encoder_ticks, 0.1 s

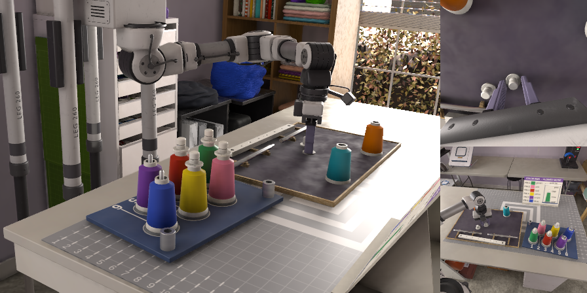R joints -67 95 84 107 84 94 114, 708 110 29, 0 0 -100, 43 -90 0, 32. Torso joints 639. Base. Camera 1244 -1022 436, -55 77 -32, 81 59 4
1283,3129,3009,3268,2999,3112,3344,32,639,0,0,2048

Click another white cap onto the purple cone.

1283,3129,3009,3268,2999,3112,3345,0,639,0,0,2048
